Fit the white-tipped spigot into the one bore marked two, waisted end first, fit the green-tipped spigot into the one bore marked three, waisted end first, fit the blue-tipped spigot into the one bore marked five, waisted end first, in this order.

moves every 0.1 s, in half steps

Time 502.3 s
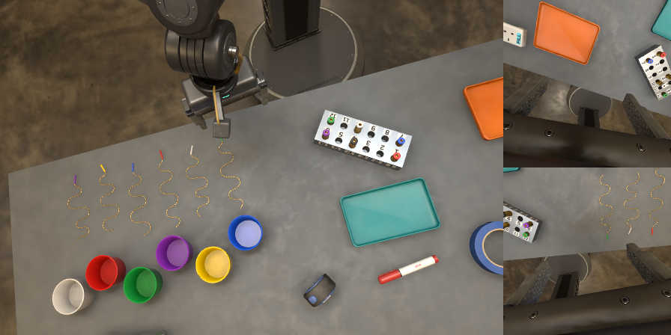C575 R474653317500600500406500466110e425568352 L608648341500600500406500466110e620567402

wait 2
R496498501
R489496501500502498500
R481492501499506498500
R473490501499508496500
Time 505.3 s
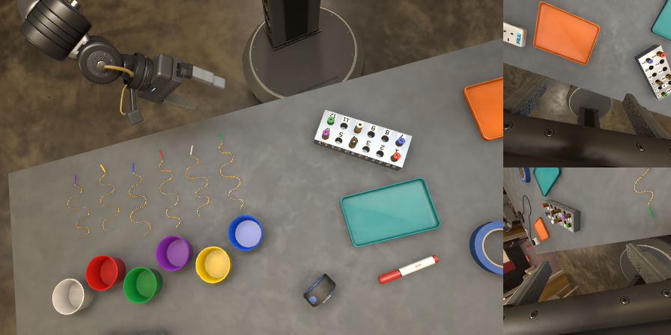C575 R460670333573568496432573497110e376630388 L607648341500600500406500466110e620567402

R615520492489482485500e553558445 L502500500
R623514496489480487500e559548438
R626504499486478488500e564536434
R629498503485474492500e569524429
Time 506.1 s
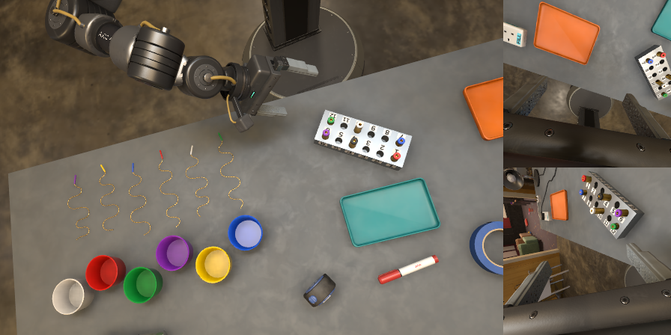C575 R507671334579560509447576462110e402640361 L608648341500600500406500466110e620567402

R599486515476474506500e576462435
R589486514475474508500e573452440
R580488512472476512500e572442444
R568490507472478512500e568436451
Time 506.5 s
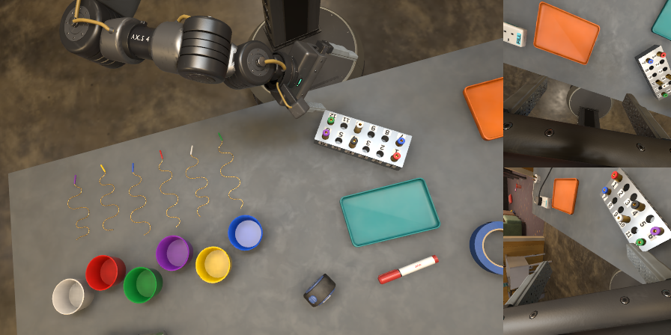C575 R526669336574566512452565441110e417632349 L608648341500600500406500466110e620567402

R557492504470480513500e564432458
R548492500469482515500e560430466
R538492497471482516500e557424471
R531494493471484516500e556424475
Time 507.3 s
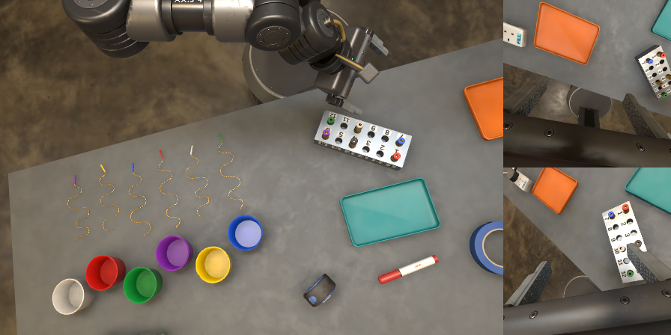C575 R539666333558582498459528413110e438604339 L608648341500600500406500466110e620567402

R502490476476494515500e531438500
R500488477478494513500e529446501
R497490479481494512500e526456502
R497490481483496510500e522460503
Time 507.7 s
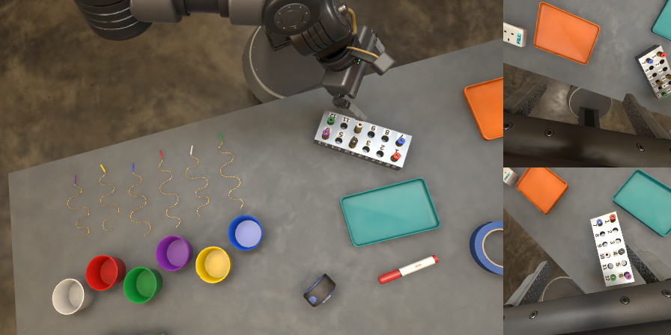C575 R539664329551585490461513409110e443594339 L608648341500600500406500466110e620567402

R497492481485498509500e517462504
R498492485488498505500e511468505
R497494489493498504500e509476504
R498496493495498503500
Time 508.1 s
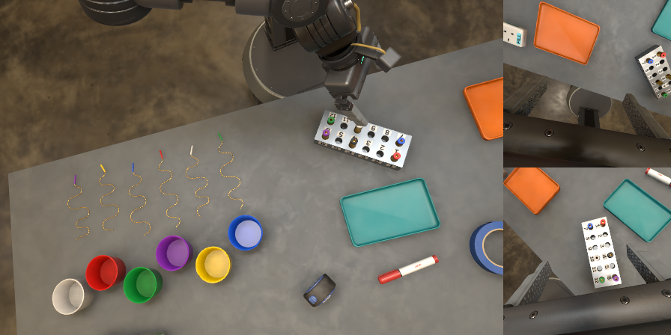C575 R539663326547586482462502407110e446587340 L608648341500600500406500466110e620567402

hold
R499498498498500501500
hold
hold
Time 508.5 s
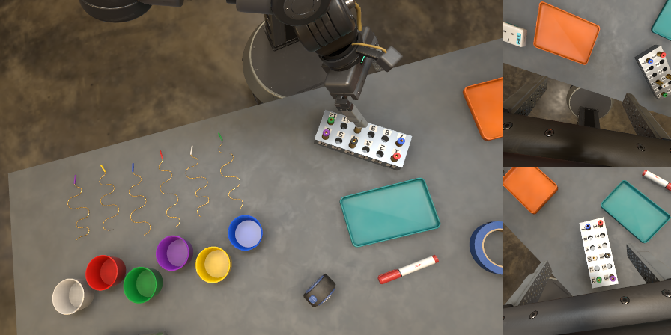C575 R538662325546587481462500407110e447586340 L608648341500600500406500466110e620567402

hold
R502514499500500500460
R503532495500500500460
R504558493500500500460
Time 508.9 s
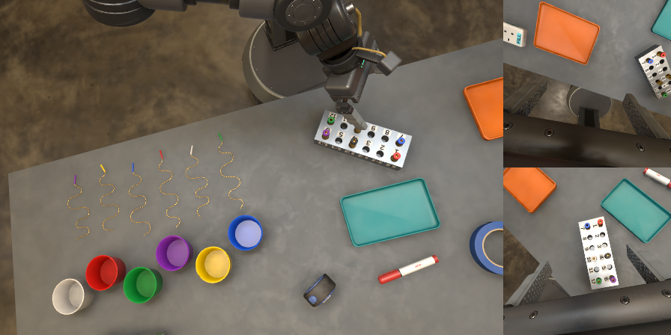C575 R539666324546587481462500407103e447588340 L608648341500600500406500466110e620567402

R503574495
R503584497500500500460e511556490
R500586498500500500460e510554492
R500582498500500500460e510554494
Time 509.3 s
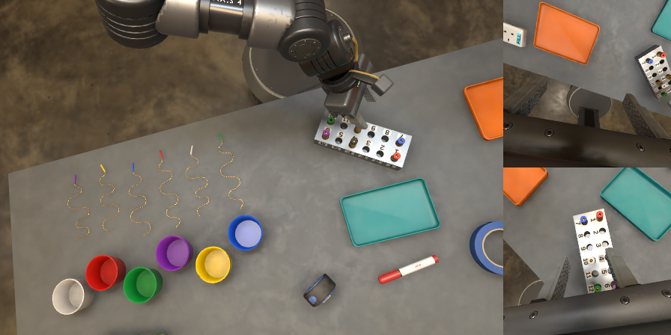C575 R539682323546587481463500407045e449598338 L608648341500600500406500466110e620567402

R500576502500500500470e507554496
R500564502e502546499
R500548500e505532497
R500526500
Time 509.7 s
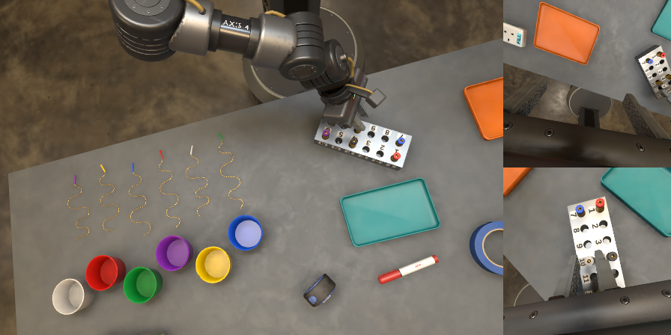C575 R539694323546587481463500407023e451607337 L608648341500600500406500466110e621566402

hold
hold
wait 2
R498514500
R498530501
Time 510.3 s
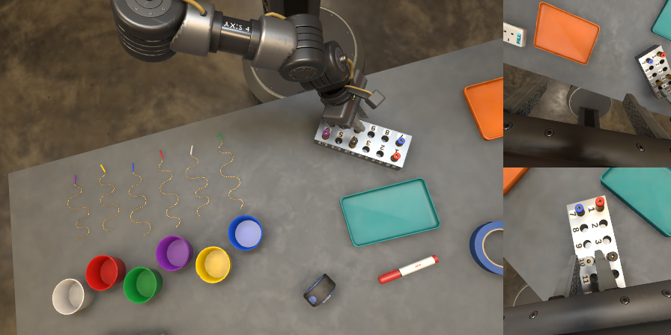C575 R539695323546587481463500407023e451608337 L608648341500600500406500466110e621566402

R498546501
R500550500
R500544500
R500534500
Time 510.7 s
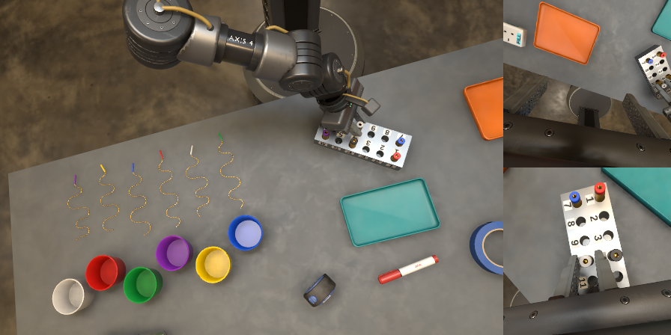C575 R539704324546587482463500407023e452615338 L608648341500600500406500466110e621566402

R500518500
hold
hold
hold
R500500500500500500477
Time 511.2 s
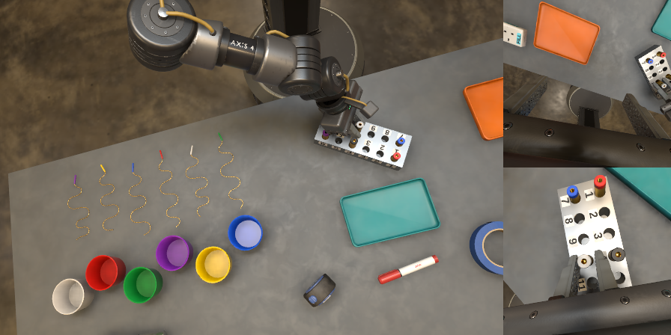C575 R539706324546587481463500407023e452617338 L608648341500600500406500466110e621566402

hold
hold
hold
R500490500
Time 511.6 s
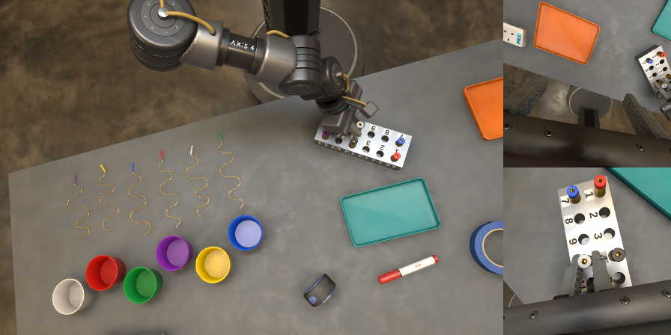C575 R539706324546587481463500407015e452617338 L608648341500600500406500466110e621566402

R500476500
R500454500e497464497
R500436500e493450496
R512434486e507452498
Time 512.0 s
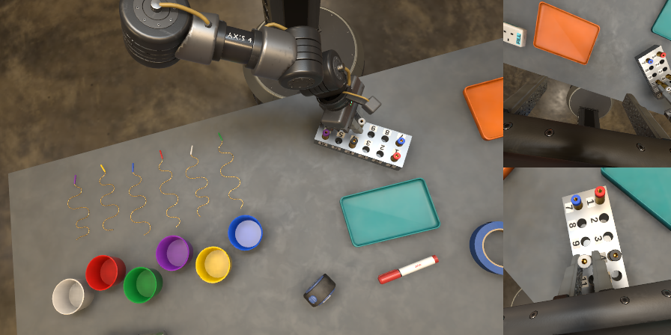C575 R539699324546587481463500407015e451612337 L608648341500600500406500466110e620567402

R531450460e528470497
R548478438e548488500
R558494426e564500500
R551510436e560510500
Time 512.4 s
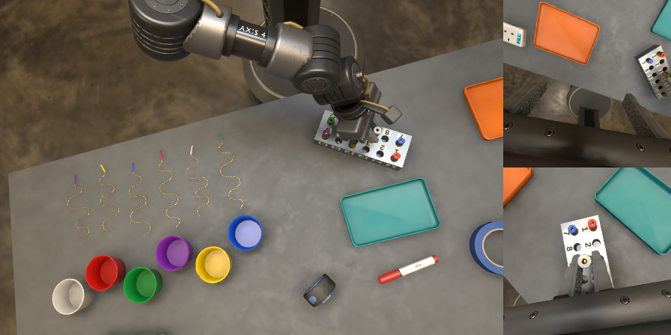C575 R547693313546587482463500407015e459608337 L608648341500600500406500466110e620567402

R530524462e541520502
R510528486
R499514498
R498504501
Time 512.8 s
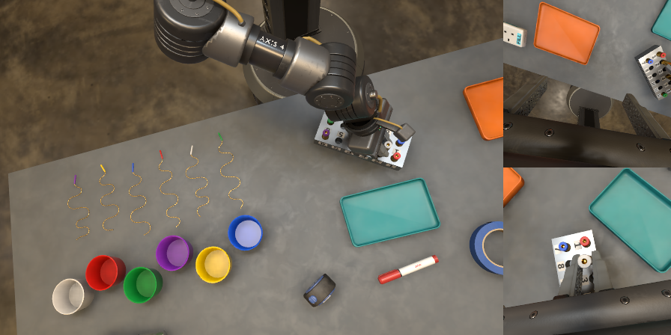C575 R551697308546587481463500407015e464611337 L608648341500600500406500466110e620567402

hold
hold
hold
R500504502
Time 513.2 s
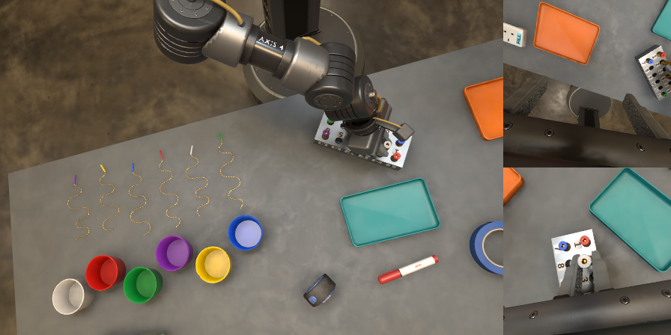C575 R551697308546587481463500407015e464611337 L608648341500600500406500466110e620567402

R500508502
R500512502
R500512500
R500512500
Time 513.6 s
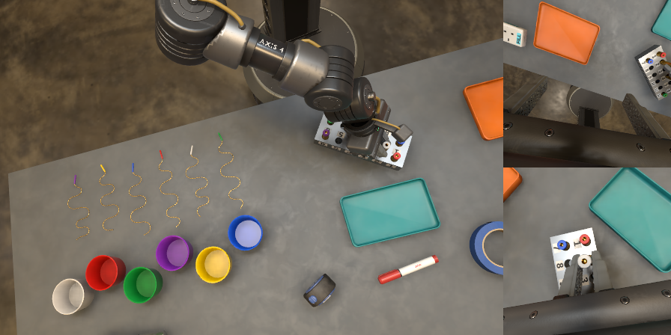C575 R551699308546587481463500407015e464613337 L608648341500600500406500466110e620567402

R500512502
R500512502
R500512502
R500512502
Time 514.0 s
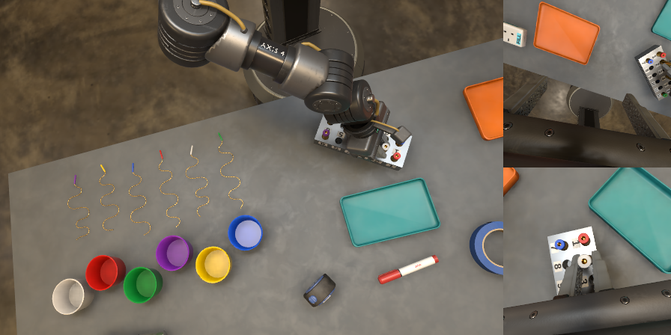C575 R551702308546587481462500407015e465615338 L608648341500600500406500466110e620567402

R500510502
R500510502
R500510500
R500512500
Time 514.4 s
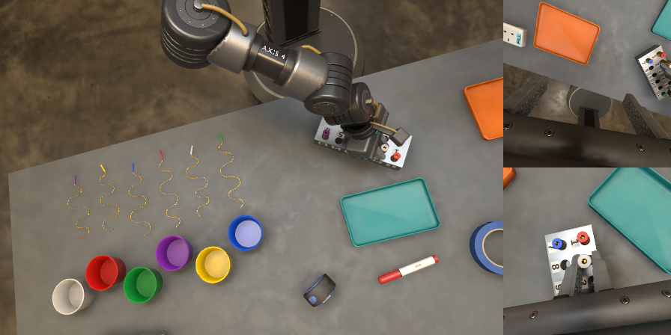C575 R551704308546587481462500407015e465616338 L608648341500600500406500466110e620567402

R500512502
R500512502
R500510502
R500506502
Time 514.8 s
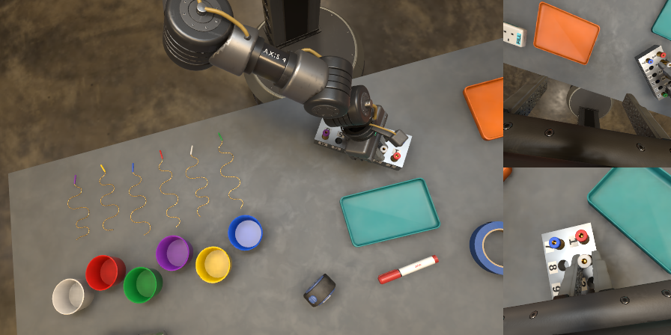C575 R551706308546587481462500407015e465618338 L608648341500600500406500466110e620567402

R500504502
hold
hold
R500500500500500500500
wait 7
R500500500500500500510
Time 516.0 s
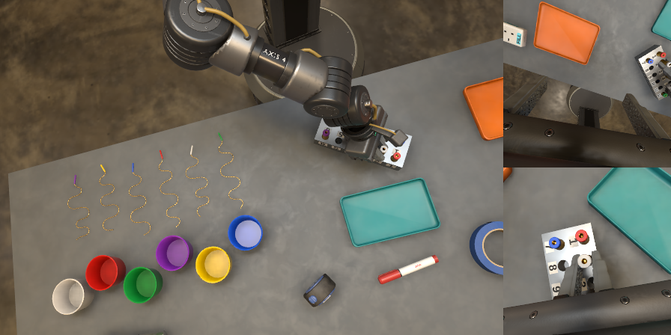C575 R551706308546587481462500407015e465618338 L608648341500600500406500466110e620567402

R500500500500500500508
hold
hold
R500496500
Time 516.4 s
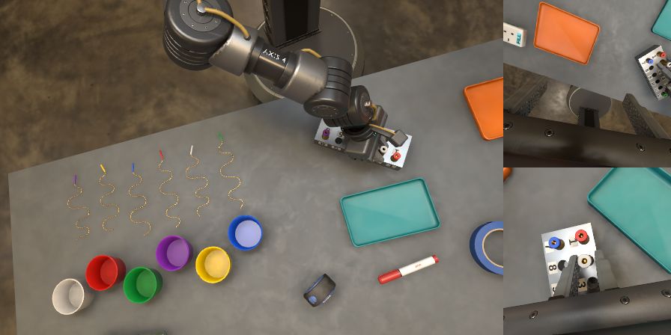C575 R551707308546587481462500407023e465618338 L608648341500600500406500466110e620567402

R500486502
R500470502
R500446502
R494428507
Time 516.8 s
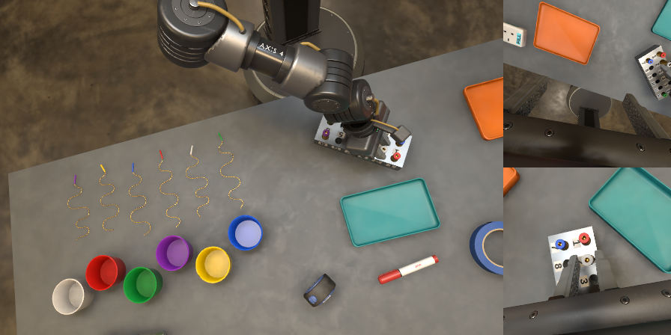C575 R551699309546587481462500407023e464615338 L608648341500600500406500466110e620567402

R477426519
R454442534e443454498 Le500500500
R434468549e428468500
R424486557e421482503
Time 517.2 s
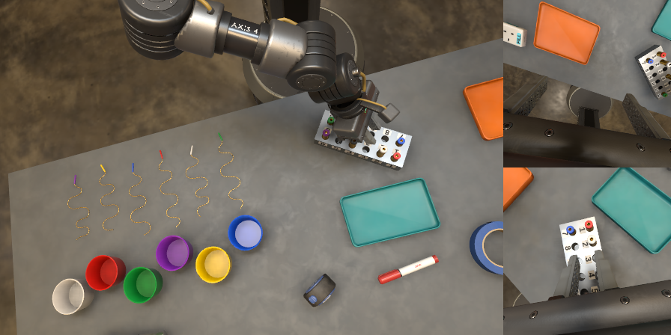C575 R541690316546587481462499407023e454606337 L608648341500600500406500466110e620567402

R419500562e418496506
R423504561e419498511
R431518555e432512510
R443528546e444520509
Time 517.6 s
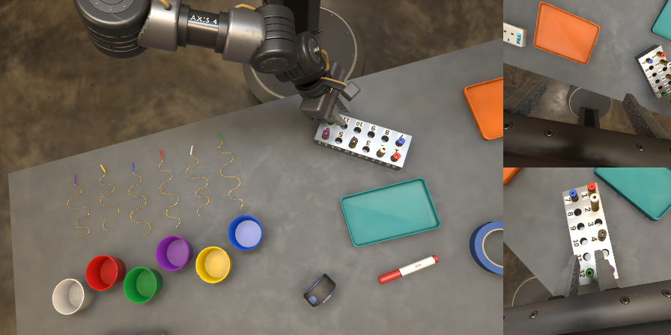C575 R529690326546586480462499407023e439606339 L608648341500600500406500466110e620567402

R464540530e468526504
R482538514
R497524503
hold
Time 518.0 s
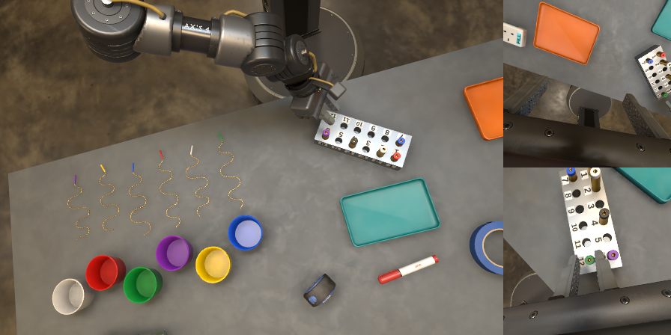C575 R524697330546587481462500407023e435611340 L608648341500600500406500466110e620567402

hold
hold
R500502502
R500510500
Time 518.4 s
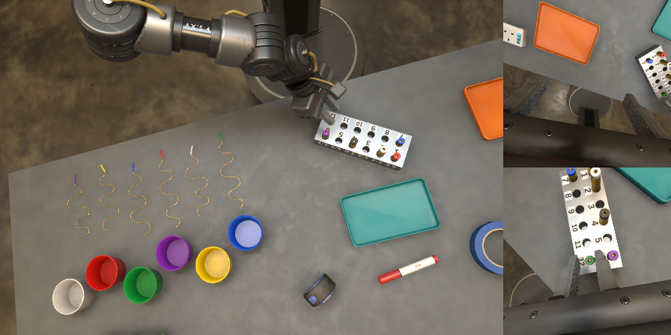C575 R524697330546587481462500407023e435611340 L608648341500600500406500466110e620567402

R500522500
R500534500
R502540500
R500536500
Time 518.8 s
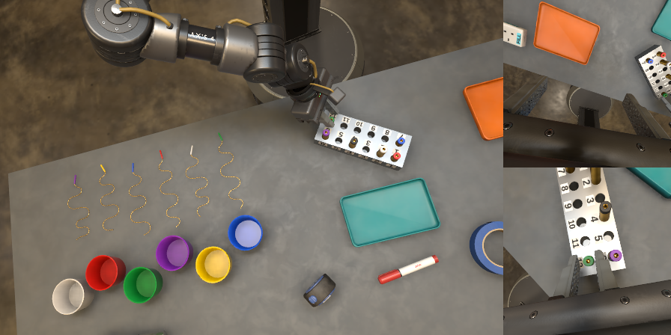C575 R524704330546587481462500407023e436615340 L608648341500600500406500466110e620567402

R500528500
hold
hold
R500500500
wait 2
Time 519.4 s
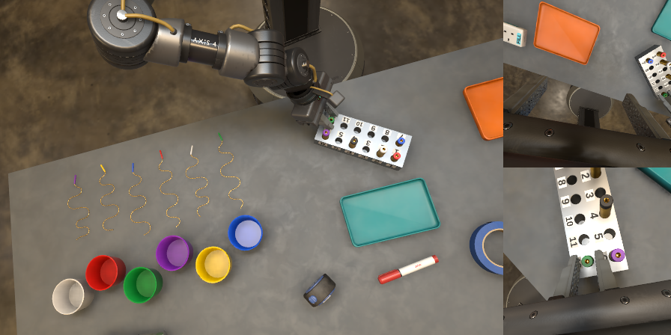C575 R524706330546587481462500407023e436618340 L608648341500600500406500466110e620567402

R500500500500500500477
hold
hold
hold
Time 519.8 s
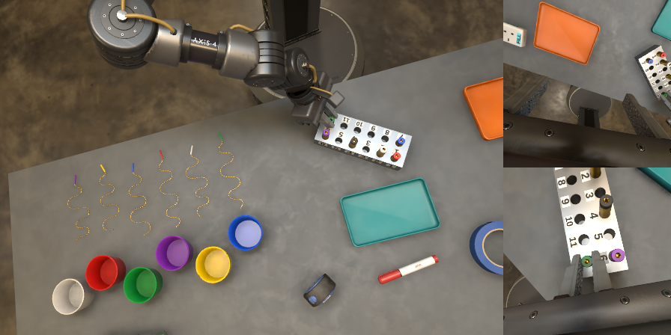C575 R524707330546587481462500407014e436618340 L608648341500600500406500466110e620567402

R500492502
R500478502
R500458500e497464497
R500440500
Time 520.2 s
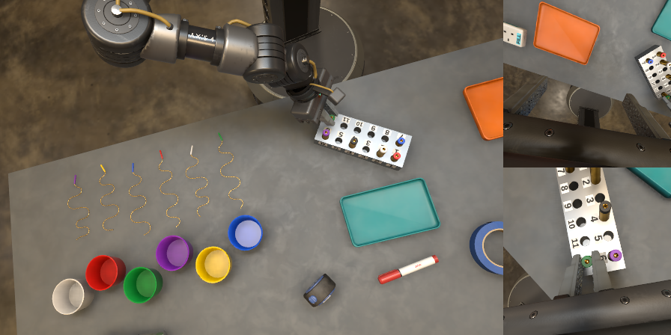C575 R524701330546587481462500407014e436615340 L608648341500600500406500466110e620567402

R502428499
R505424495
R518426484
R532432471
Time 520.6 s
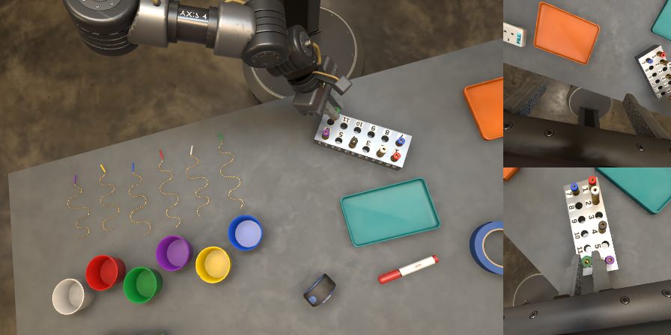C575 R526687328546587481462500407014e435606340 L607648341500600500406500466110e620567402

R548448456e541462494
R559468445e558474492
R566496440e568496490
R562522443e570520491
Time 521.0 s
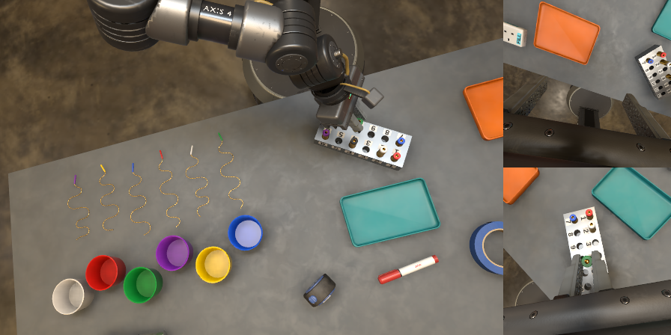C575 R537683317546587481463500407014e446601338 L608648341500600500406500466110e620567402

R551546453e557534494
R532562469
R516566484
R506552493
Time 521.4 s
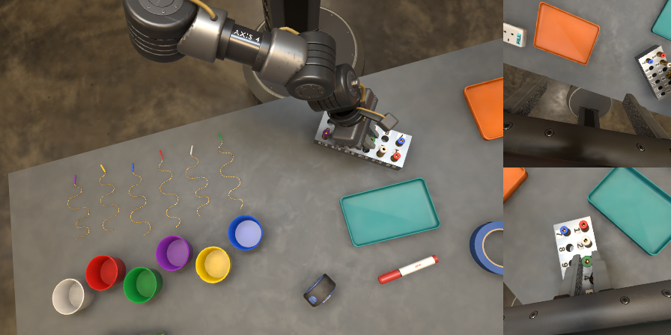C575 R543694311546587481463500407014e455608337 L608648341500600500406500466110e620567402

R500534498
R500516502
R500504502
hold
hold
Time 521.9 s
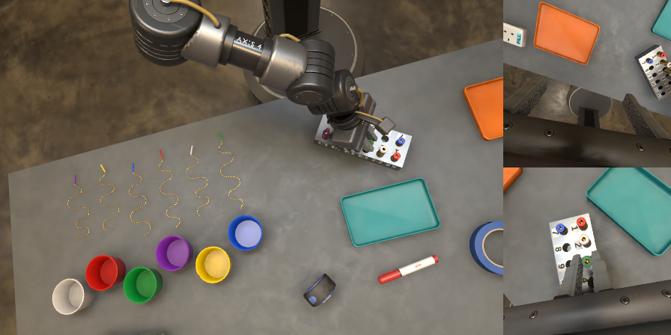C575 R543697312546587481462500407014e456612337 L608648341500600500406500466110e620567402

R500500500
R500504500
R500510502
R500512502
R500512502
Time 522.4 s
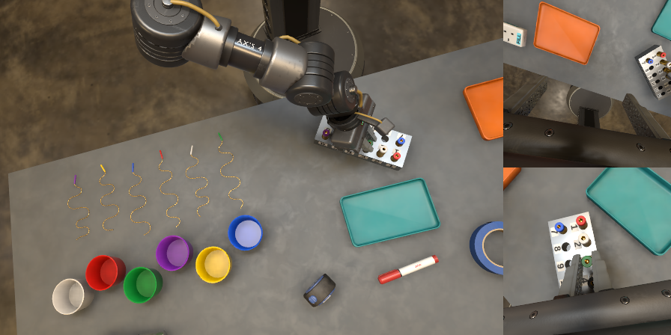C575 R543699312546587481462500407014e456613337 L608648341500600500406500466110e620567402

R500510500
R500512500
R500512500
R500512500
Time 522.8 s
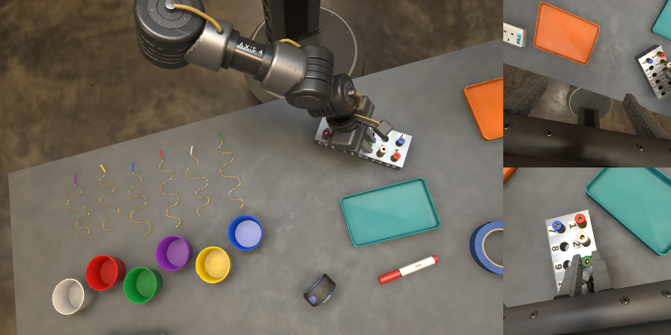C575 R543701312546587481462500407014e456614337 L608648341500600500406500466110e620567402

R500512502
R500512502
R500512502
R500512500
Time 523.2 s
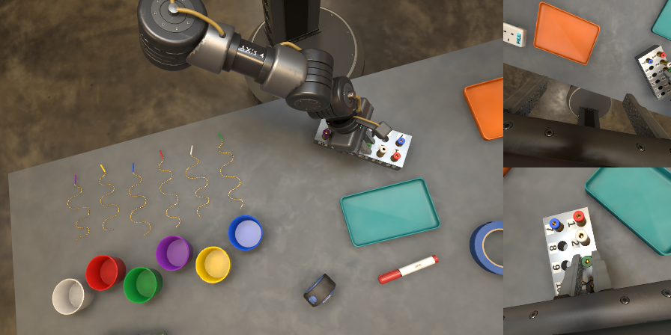C575 R543704312546587481462499407014e456616337 L608648341500600500406500466110e620567402

R500512500
R500512502
R500512502e502502500
R500510502
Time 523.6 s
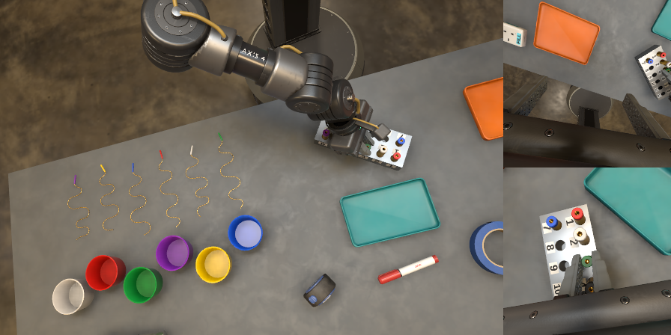C575 R543706311546587481462499407014e457618337 L608648341500600500406500466110e620567402

R500506502
hold
hold
hold
R500500500500500500500
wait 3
R500500500500500500510
R500500500500500500508
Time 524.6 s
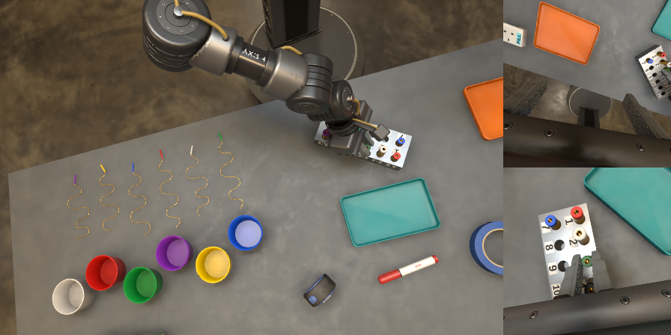C575 R543707311546587481462499407014e457618337 L608648341500600500406500466110e620567402

hold
hold
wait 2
R500492500
R500478502
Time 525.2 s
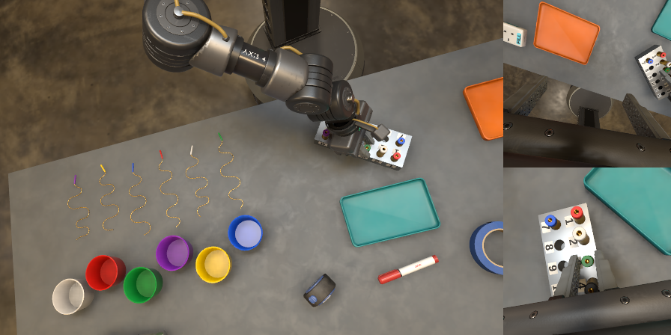C575 R543706312546587481462499407022e457618337 L608648341500600500406500466110e620567402

R508458502
R526438504
R549434508
R575454513502500500500e567472502
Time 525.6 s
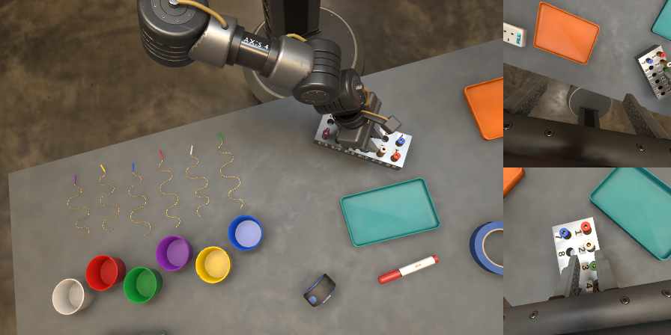C575 R548696312547586481462499407022e459612337 L607648341500600500406500466110e620567402

R587478514e585484507
R573500512
R546506507
R517508504
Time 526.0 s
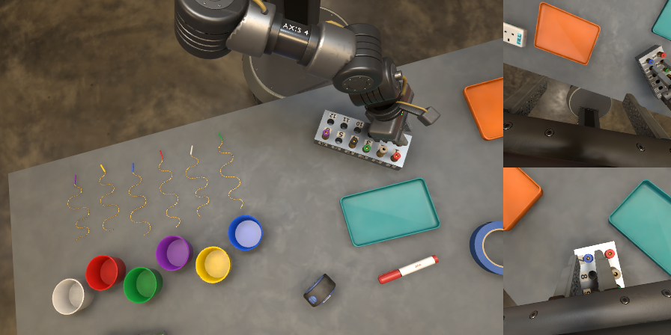C575 R562694314546587482462500407022e473611338 L608648341500600500406500466110e620567402

hold
hold
hold
R502514500
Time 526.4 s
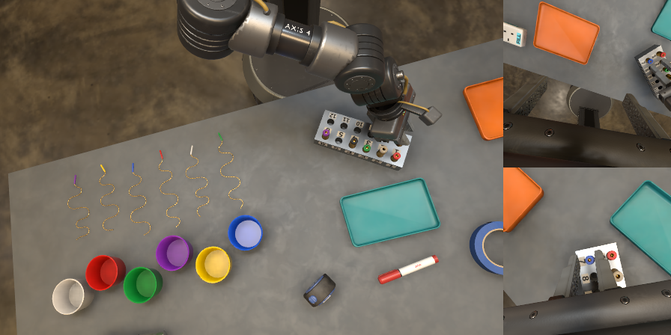C575 R562695314546587481462500407022e473611339 L607648341500600500406500466110e620567402

R502530499
R500546500
R500548500
R500544500
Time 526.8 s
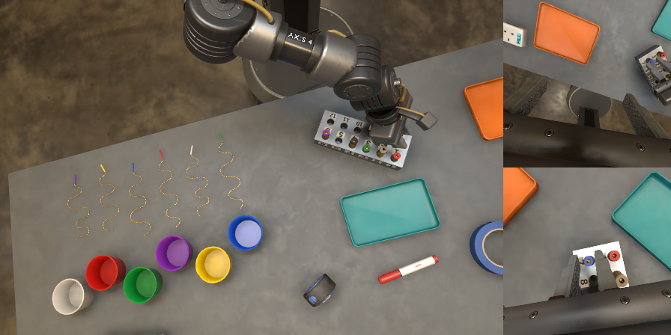C575 R562702314546587482462500407022e474616339 L608648341500600500406500466110e620567402

R500534500
R500520500
hold
hold
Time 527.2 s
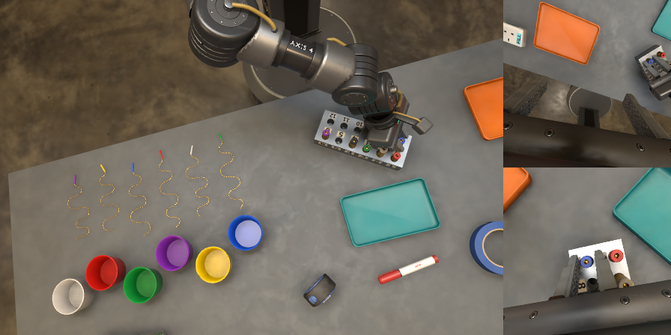C575 R562707314546587481462500407022e475620339 L608648341500600500406500466110e620567402

hold
R500500502500500500477
hold
hold
hold
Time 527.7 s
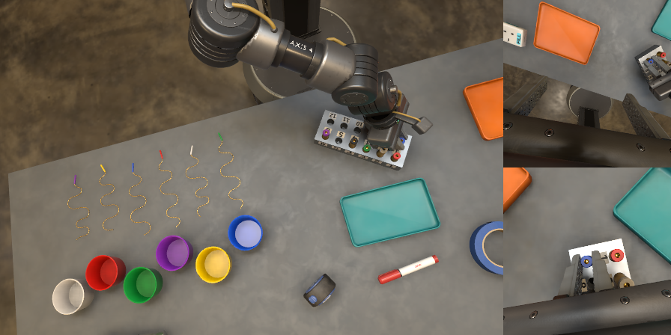C575 R562707314546587481462500407015e475620339 L608648341500600500406500466110e620567402

hold
hold
R500490500
R500476500
R500456500e493468496
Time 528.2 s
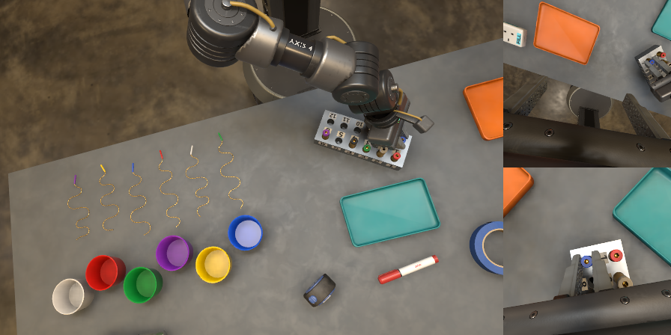C575 R562704314546587481462500407014e475619339 L608648341500600500406500466110e620567402

R498438500e495452495
R494426500
R481422501
R462430505
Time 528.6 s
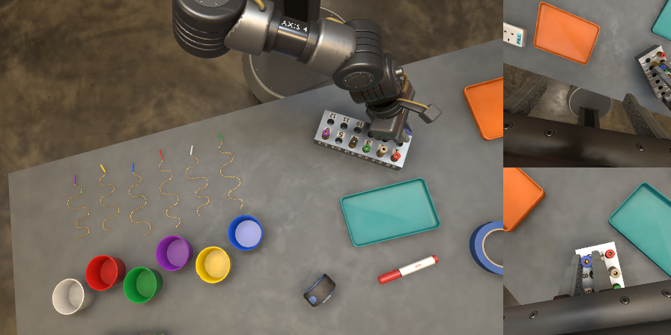C575 R560690314546587481462500407014e472609338 L608648341500600500406500466110e620567402

R437444505
R418464506
R403482507e403478499
R399500510
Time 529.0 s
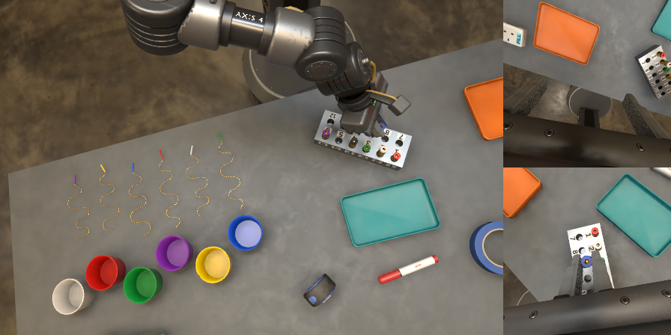C575 R544684316546587481462500407014e456603337 L608648341500600500406500466110e620567402

R401512510
R415530510
R437552505
R464562503
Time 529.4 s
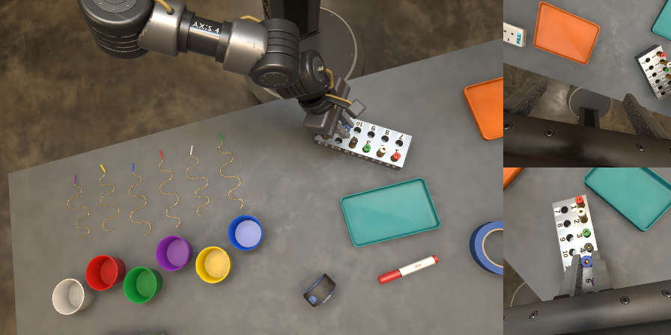C575 R529691317546587481462500407014e441606339 L607648341500600500406500466110e620567402

R484556500e489534501
R496536499e500520500
R500516502e500504498
hold
